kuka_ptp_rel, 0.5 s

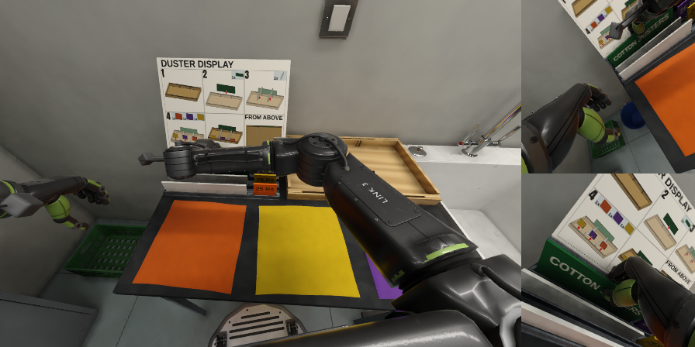R joints 83 -6 -93 76 29 -90 96, 570 107 84, 31 -6 -95, 93 -18 31, 2, tips 16 43 123, 21 60 126, 4 60 125, -12 64 122, -27 66 109. L joints 73 96 -65 133 79 -61 29, 373 345 142, 0 0 -100, -98 19 0, 50, tips 15 -14 125, 21 -79 125, 4 -79 125, -12 -80 122, -27 -82 109. Torso joints 399. Base. Head -8 47. Camera 101 -8 509, 68 -10 -73, -14 -99 0

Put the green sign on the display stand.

R: PTP_REL {A1 2.73, A2 0.19, A3 3.03, A4 1.00, A5 1.94, A6 -2.28, A7 -2.48}
R: GRIP(0.0)
L: PTP_REL {A1 0.01, A2 0.05, A3 0.00, A4 0.06, A5 0.01, A6 0.02, A7 0.01}
L: GRIP(50.3)
